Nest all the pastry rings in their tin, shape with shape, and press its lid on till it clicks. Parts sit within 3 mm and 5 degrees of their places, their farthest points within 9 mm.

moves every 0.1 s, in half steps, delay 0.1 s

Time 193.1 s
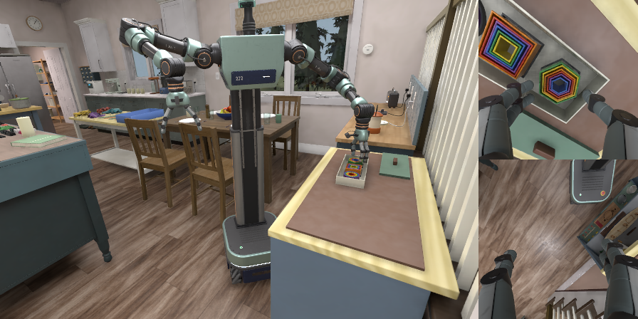C522 R437555493500600500598500518126t500425646i512574647m488574647e386460540 L650613544500600500489500599075t500547646i512455647m488455647e641520615

L557488498500462500500
L569496495500462500500
L573498496500462500500
L573498496498462501500
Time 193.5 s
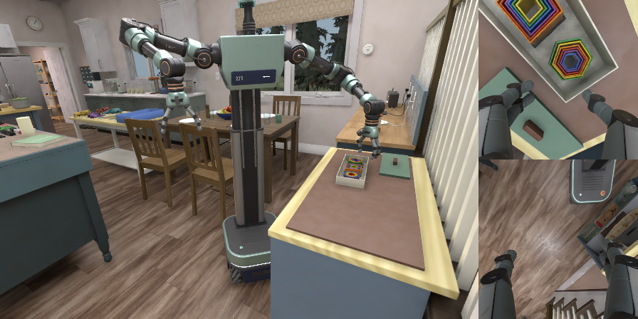C522 R437555492500600500598500518126t500425646i512574647m488574647e386460540 L661612543500600501465499594075t500547646i512455647m488455647e643518613

L574498497500464500500
L574498497499464498500
L573498496499462498500
L575498495499462498500
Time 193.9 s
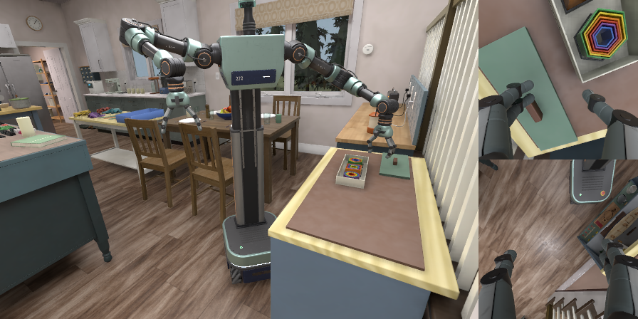C522 R437555493500600500598500518126t500425646i512574647m488574647e386460540 L679612542499600500439500579075t500547646i512455647m488455647e642524606

L573500496499462498500
L571500496499462498500
L559510497500464500500
L545518499499468498500
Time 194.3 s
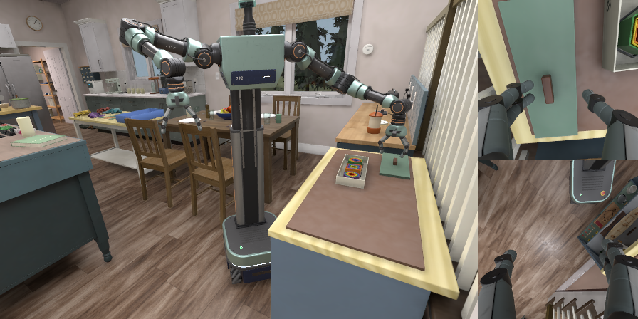C522 R438555492500600500598500518126t500425646i512574647m488574647e386460540 L692612541499600500422500562075t500547646i512455647m488455647e641528598

L523518500501480498500
L509508502501492498500
hold
hold
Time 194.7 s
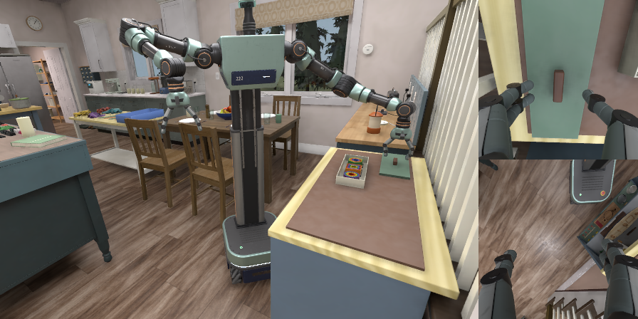C522 R438555492500600500598500518126t500425646i512574647m488574647e386460540 L696615541500600500415499552075t500547646i512455647m488455647e639531589

hold
hold
L498496501t500496500i500504500m500504500
Lt500488500i500512500m500512500
Lt500488500i500512500m500512500
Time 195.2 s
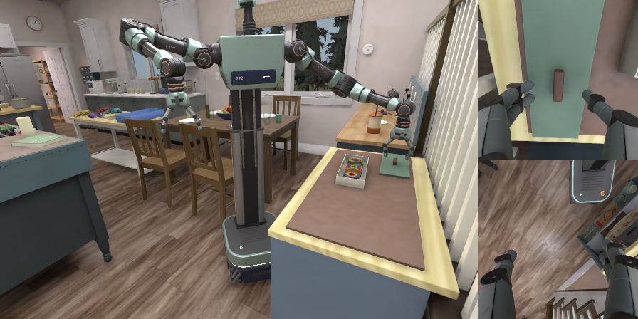C522 R438555492500600500598500518126t500425646i512574647m488574647e386460540 L696615541500600500415500552074t500546646i512455647m488455647e639531589

L499500502t500488500i500512500m500512500
Lt500498500i500502500m500502500
Lt500494499i500505499m500505499
Lt500499500i500501500m500501500
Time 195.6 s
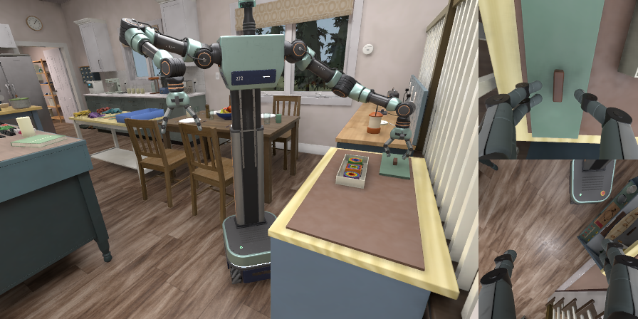C522 R437555492500600500598500518126t500425646i512574647m488574647e386460540 L696615541500600500415500552049t500533646i512468647m488468647e639531589

Lt500495499i500504499m500504499
Lt500498500i500503500m500503500
L499496502t500497500
L499494502t500500501i500500501m500500501
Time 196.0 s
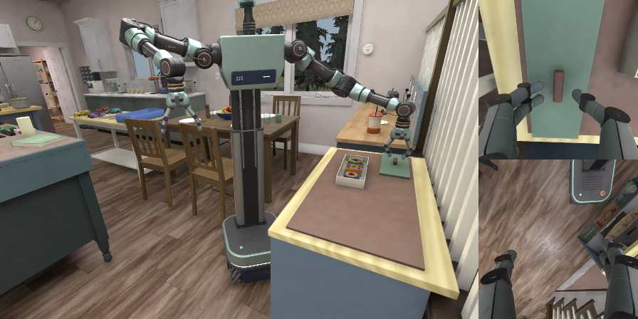C522 R437555492500600500598500518126t500425646i512574647m488574647e386460540 L696615541500600500415500552042t500530645i512471646m488471646e639531589

Lt500498500i500501500m500501500
L499498502t500501500
L499500502i500501500m500501500
Lt500501500
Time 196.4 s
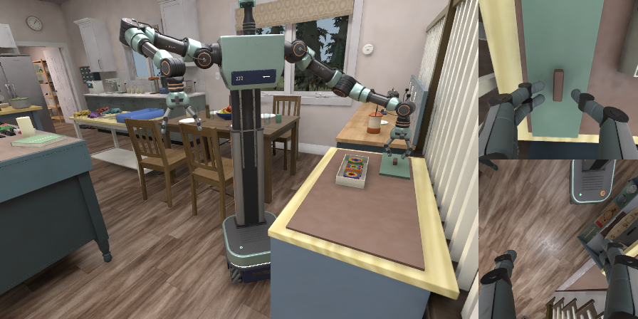C522 R437555492500600500598500518126t500425646i512574647m488574647e386460540 L696615541500600500415500552041t500529645i512472646m488472646e639531590

hold
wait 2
L499496502498498501500
hold
L501498502
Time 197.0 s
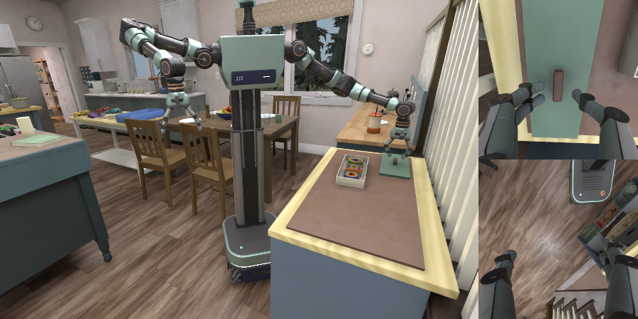C522 R437555492500600500598500518126t500425646i512574647m488574647e386460540 L696615541500600500414500551041t500530645i512472647m488472647e639530590

hold
L498500501
hold
hold
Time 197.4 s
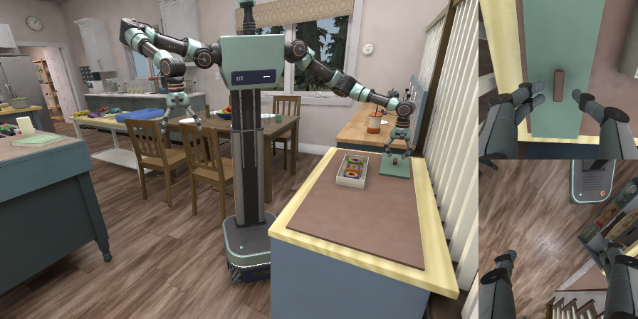C522 R438555492500600500598500518126t500425646i512574647m488574647e386460540 L696615541500600500414500551041t500530645i512472647m488472647e639530590

L499520502t500496500i500504500m500504500
L501540502500502500500t500488500i500512500m500512500
L498544501i500512500m500512500
L498532499t500488500i500512500m500512500
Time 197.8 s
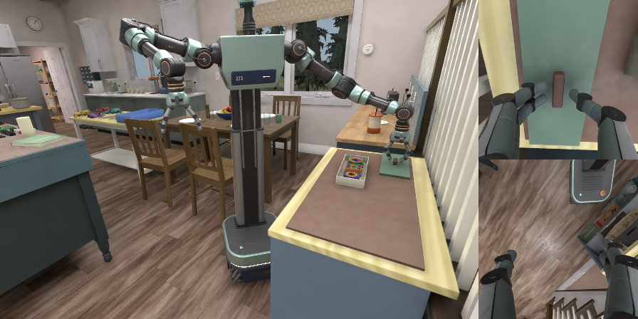C522 R437555493500600500598500518126t500425646i512574647m488574647e386460540 L696622541499600499415500552024t500521645i512480647m488480647e637533584

L498516501t500494498i500505498m500505498
Lt500485494i500511496m500511496
Lt500477489i500517493m500517493
Lt500477488i500519492m500519492
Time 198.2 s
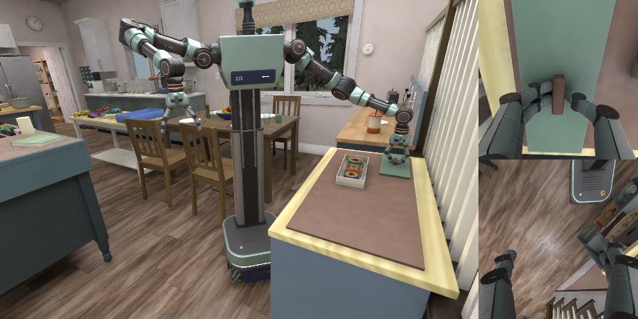C522 R437555493500600500598500518126t500425646i512574647m488574647e386460540 L696623540500600500415500552013t500515644i512485646m488485645e636533581

hold
L499502504
L497490505t500478489
L497470505
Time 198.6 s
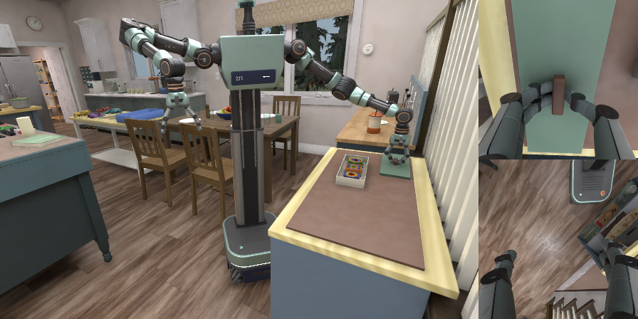C522 R437556492500600500598500518126t500425646i512574647m488574647e386460540 L696623540500600500415500552012t500515644i512486645m488486645e636533583

L496436501500496500500
L487414499500492500500
L463426493
L439458487500498500500
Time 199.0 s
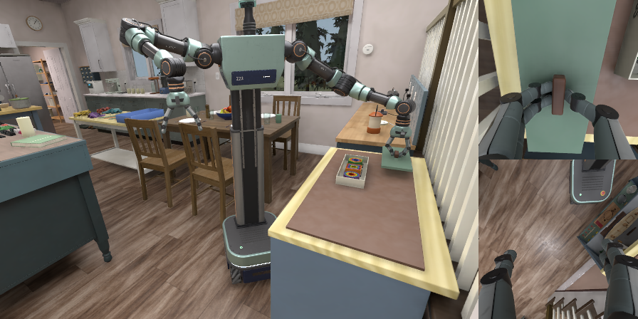C522 R438555492500600500598500518126t500425646i512574647m488574647e386460540 L695611540500600500413500549012t500515644i512486645m488486645e640529592

L414482479
L400492474
L394498472
L394498472
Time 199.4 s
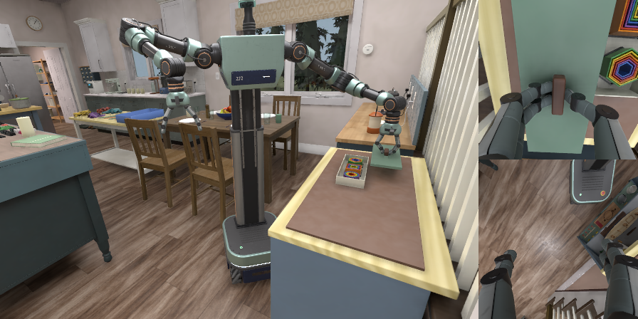C522 R437555492500600500598500518126t500425646i512574647m488574647e386460540 L674608534501600500413500549012t500515644i512486645m488486645e641527603

L394498472
L394496474
L394498472
L398498473
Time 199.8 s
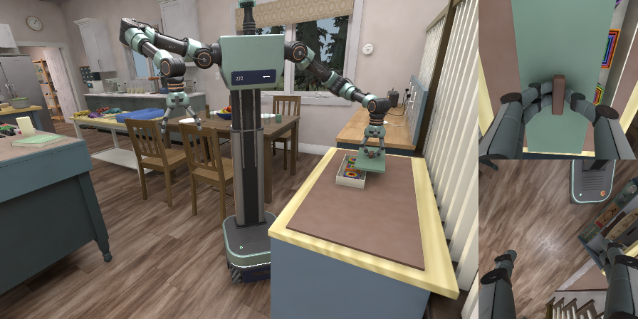C522 R437555493500600500598500518126t500425646i512574647m488574647e386460540 L653608528501600500413500549012t500515644i512486645m488486645e635534605

L405500475
L423504481
L448508489
L471510493
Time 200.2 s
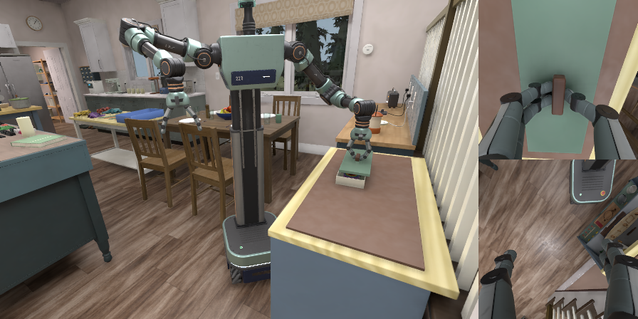C522 R437555492500600500598500518126t500425646i512574647m488574647e386460540 L637609524500600500413500549012t500515644i512486645m488486645e628543603

L491506498
L498504501
hold
hold
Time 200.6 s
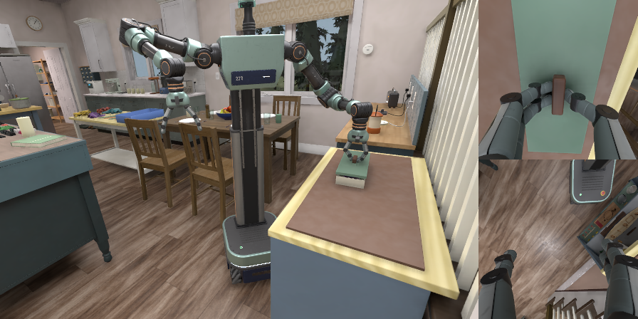C522 R437555492500600500598500518126t500425646i512574647m488574647e386460540 L635611523500600500413500549012t500515644i512486645m488486645e624546602

L499498502
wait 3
L501500504
L503504505
hold
L501500502498500499500
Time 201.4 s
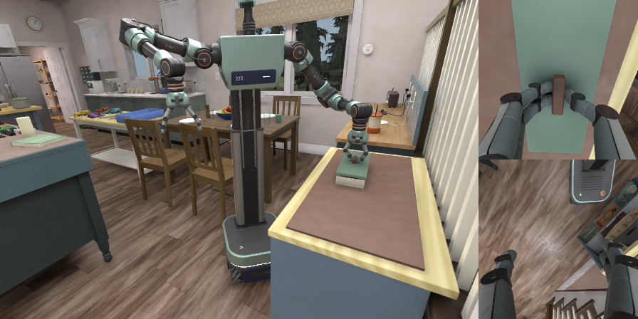C522 R437555492500600500598500518126t500425646i512574647m488574647e386460540 L635611524500600500413500549012t500515644i512486645m488486645e624546602

hold
L499498502500500500500
hold
hold
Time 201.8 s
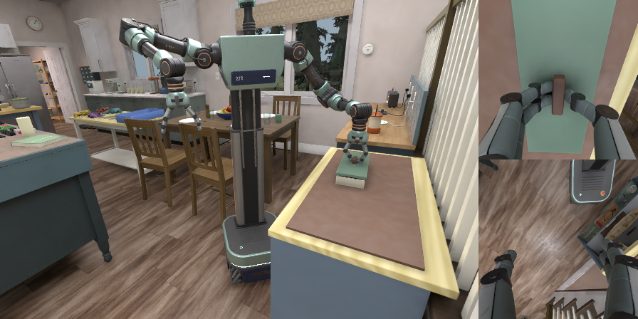C522 R437555492500600500598500518126t500425646i512574647m488574647e386460540 L635612524500600499413501549012t500515644i512486645m488486645e624546603

L501498502
L501500502
L499504502
L499506502
L499508502
L501508502
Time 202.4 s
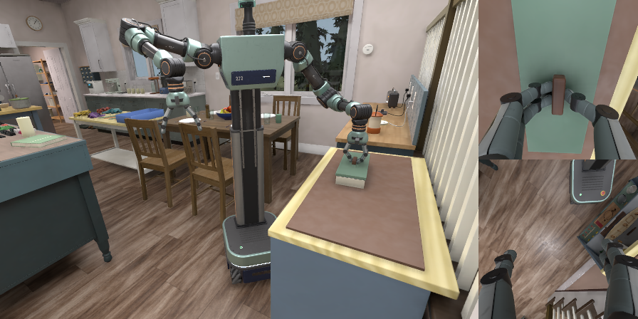C522 R437555492500600500598500518126t500425646i512574647m488574647e386460540 L635613524500600499413500549012t500515644i512486645m488486645e623547603

L500510500
L500506500
hold
hold
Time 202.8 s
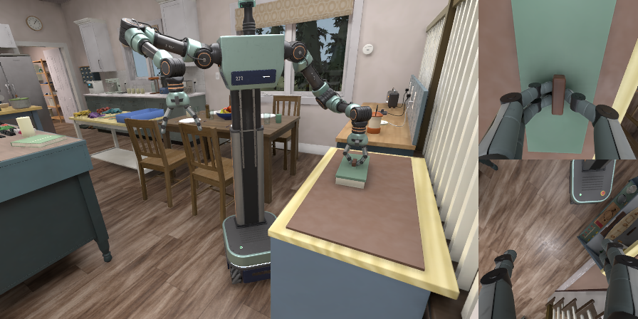C522 R437555492500600500598500518126t500425646i512574647m488574647e386460540 L635615523500600499413500549012t500515644i512486645m488486645e622548602

L499504504
L499510504
L499514502
L501520502500500500500
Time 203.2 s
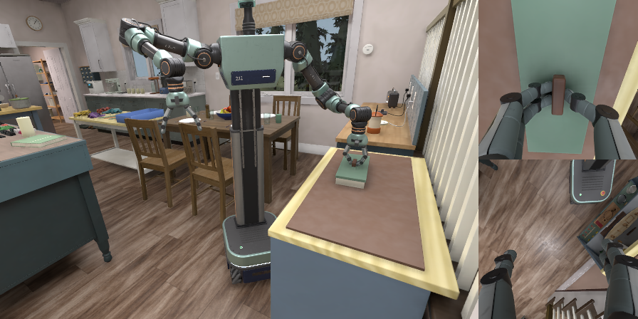C522 R437555493500600500598500518126t500425646i512574647m488574647e386460540 L635615524501600499413501549012t500515644i512486645m488486645e622548602

L501526504t500479490i500519492m500519492
L501530502t500478489i500518493m500518493
hold
hold
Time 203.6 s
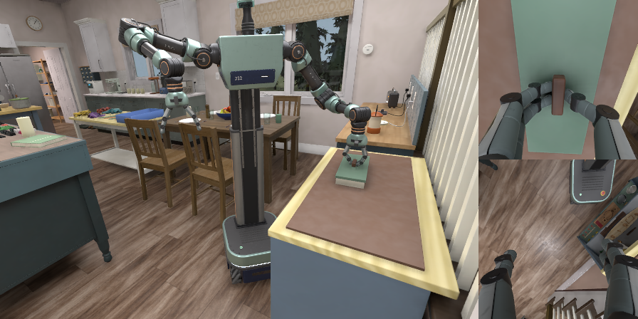C522 R436555493500600500598500519126t500425646i512574647m488574647e386459540 L635616524501600499413502549012t500515643i512486645m488486645e621549601

hold
L501518504
L501506504
L501498502
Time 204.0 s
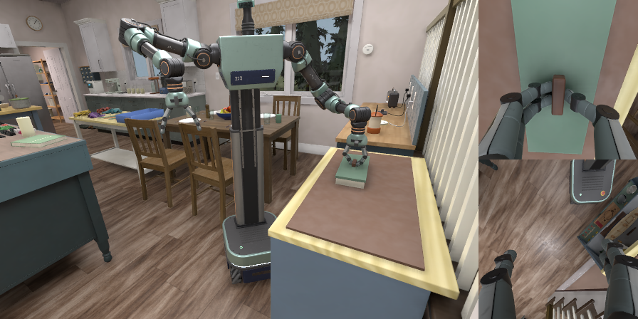C522 R437556493500600500598500518126t500425646i512574647m488574647e386460540 L635616524501600499413502549012t500515643i512486645m488486645e621549602

L501494502
hold
L499494502
hold
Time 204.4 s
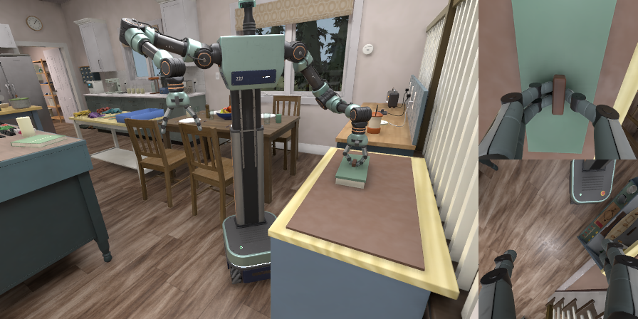C522 R437555492500600500598500518126t500425646i512574647m488574647e386460540 L635615524501600499413501549012t500515644i512486646m488486646e622548602

hold
L501498502t500488495i500509497m500509497
L501500502t500501500i500501500m500501500
Lt500501500i500498500m500498500
Lt500502500i500497500m500497500
Lt500503500i500496500m500496500
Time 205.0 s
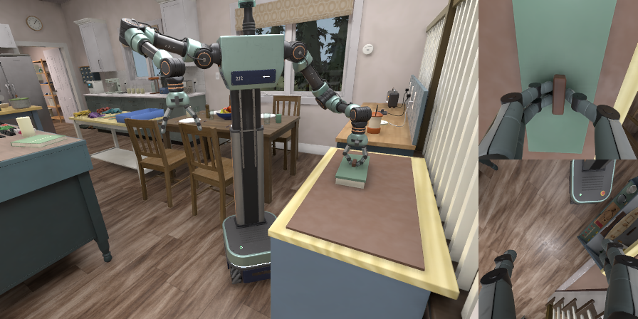C522 R437555493500600500598500518126t500425646i512574647m488574647e386460540 L635615524501600499413501549015t500517644i512485646m488485646e622548602

Lt500509500i500490500m500490500
Lt500519500i500481500m500481500
Lt500521501i500479500m500479500
Lt500518501i500482500m500482500
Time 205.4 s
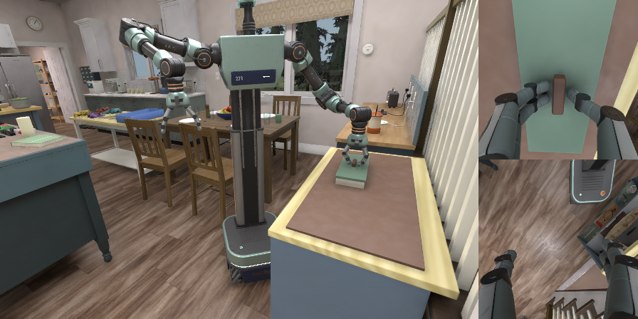C522 R437555492500600500598500518126t500425646i512574647m488574647e386460540 L635615524501600499413501549032t500525644i512477646m488477646e622548602

L499494502t500512500i500488500m500488500
L499470502t500503500i500500501m500500501
L497446503501500502500t500489499i500509500m500509500
L486446510t500476496i500518498m500518498
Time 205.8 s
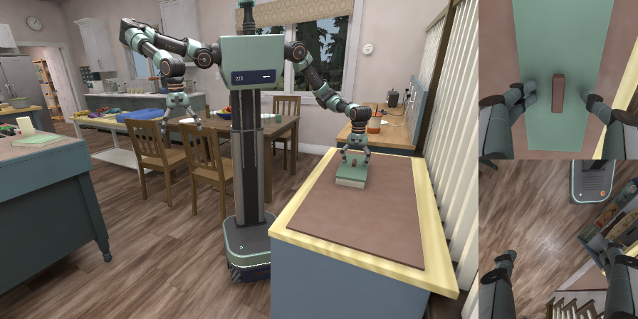C522 R437555492500600500598500518126t500425646i512574647m488574647e386460540 L635613524500600499413501549066t500543645i512460646m488460646e623547603

L468460521t500495501i500504500m500504500
L450464531t500495500i500505500m500505500
L437456537t500508502i500495501m500495501
L432450540
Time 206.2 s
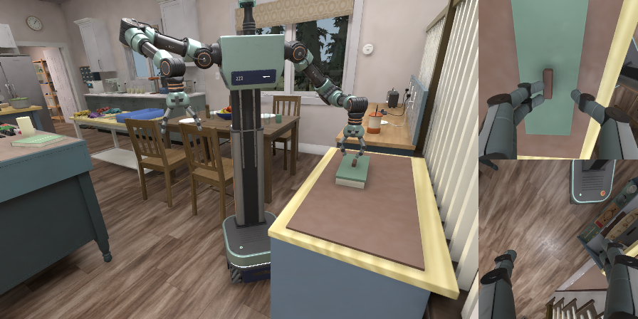C522 R437555492500600500598500518126t500425646i512574647m488574647e386460540 L629604527500600499413500549042t500529645i512470646m488470646e627542607

L432452540
L444462533
L460472523
L480486511
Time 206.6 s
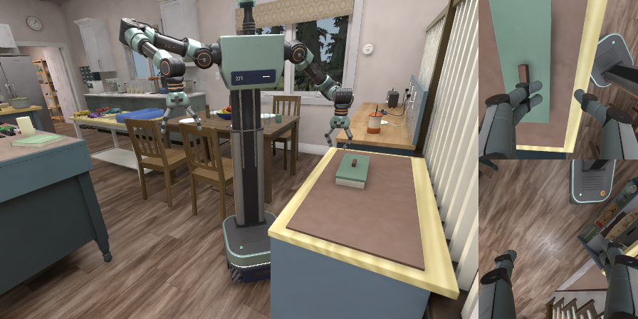C522 R437555493500600500598500518126t500425646i512574647m488574647e386460540 L616595534500600499413500549049t500534645i512468646m488468646e630537613

L493494506
hold
hold
hold
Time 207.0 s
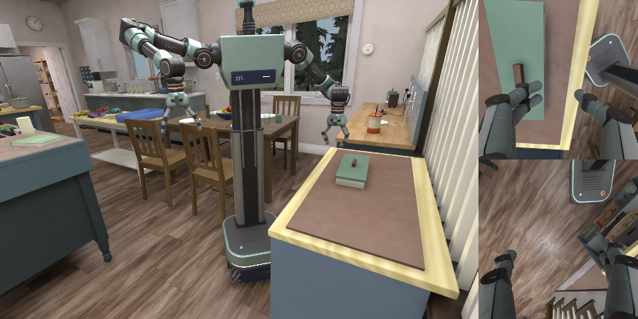C522 R437555492500600500598500518126t500425646i512574647m488574647e386460540 L613593536500600500413500549049t500534645i512467646m488467646e630537614

hold
hold
hold
hold
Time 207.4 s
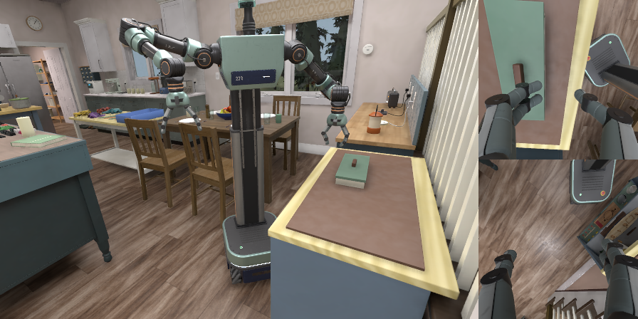C522 R437555492500600500598500518126t500425646i512574647m488574647e386460540 L613593536500600500413500549049t500534645i512467646m488467646e630537614

hold
hold
hold
hold
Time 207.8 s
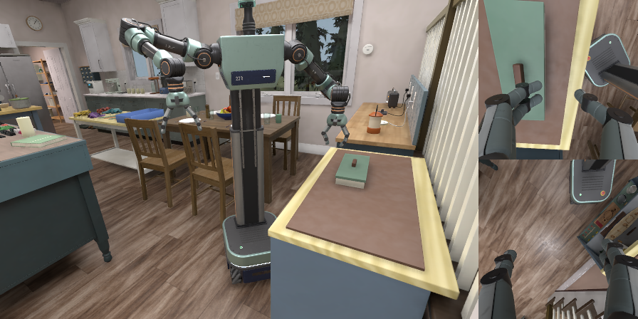C522 R437555492500600500598500518126t500425646i512574647m488574647e386460540 L613593536500600500413500549049t500534645i512467646m488467646e630537614

done
